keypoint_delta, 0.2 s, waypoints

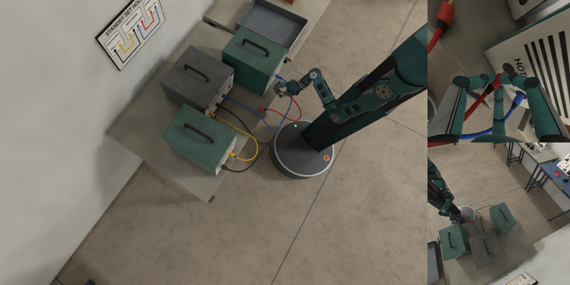R 373 1227 728, -67 65 36, 13 -38 92, 15, tips 0 -17 151, 10 6 149, -16 9 151. Base. Camera 2102, -3 96 29, 100 3 0

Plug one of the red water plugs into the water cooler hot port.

R498506504502496511499507485t499510495i502497500m511489493 B500500500
